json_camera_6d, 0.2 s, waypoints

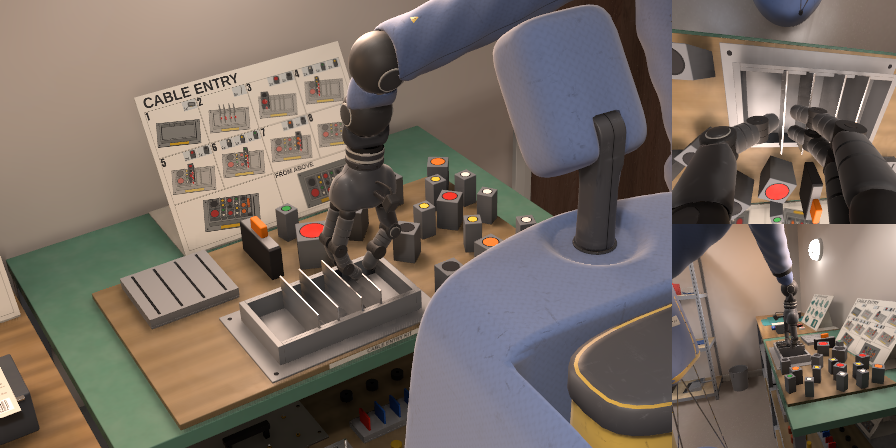R 39 60 1785, -3 87 49, -87 22 -45, 12, tips 0 -18 177, 15 17 178, -15 16 178. Camera 1972, -7 -85 -53
{"arm": {"position": [0.039, 0.060, 1.785], "rotation": [0.498, 0.437, -0.749, -0.867, 0.225, -0.445], "gripper": 0.012, "thumb": [0.000, -0.018, 0.177], "index": [0.015, 0.017, 0.178], "middle": [-0.015, 0.016, 0.178]}}

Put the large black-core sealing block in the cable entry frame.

{"arm": {"position": [0.040, 0.055, 1.781], "rotation": [0.498, 0.435, -0.750, -0.867, 0.226, -0.444], "gripper": 0.012, "thumb": [0.000, -0.017, 0.176], "index": [0.015, 0.016, 0.178], "middle": [-0.015, 0.016, 0.178]}}
